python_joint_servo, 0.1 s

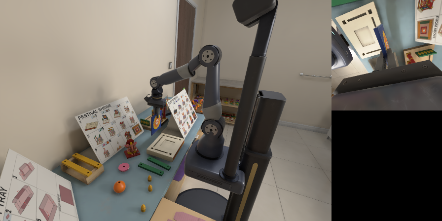R joints 3 15 99 0 65 -92, 424 -17 201, 1 0 -100, 100 -1 1, 8. Torso joints 477. Base. Camera -4 801 632, 37 -84 -39, -91 -42 3
arm.servo_j([0.048, 0.270, 1.726, -0.001, 1.136, -1.609])
arm.gripper.move(0.008)
torso.move(0.477)
base.move(0.000, 0.000, 0.000)

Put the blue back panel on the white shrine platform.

arm.servo_j([-0.035, 0.230, 1.818, 0.002, 1.085, -1.527])
arm.gripper.move(0.000)
